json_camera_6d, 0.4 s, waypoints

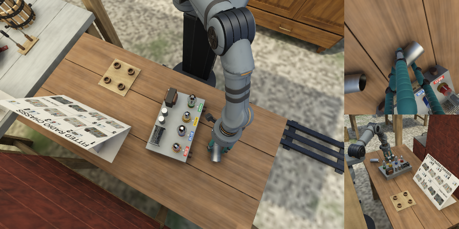R 203 146 778, 2 49 87, -14 87 -48, 57. Base. Camera 820, -4 -30 -95
{"arm": {"position": [0.203, 0.146, 0.778], "rotation": [0.989, 0.118, -0.084, -0.144, 0.865, -0.480], "gripper": 0.057}, "base": [0.000, 0.000, 0.000]}

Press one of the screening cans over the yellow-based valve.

{"arm": {"position": [0.202, 0.142, 0.765], "rotation": [0.993, 0.102, -0.064, -0.120, 0.869, -0.479], "gripper": 0.046}, "base": [0.000, 0.000, 0.000]}
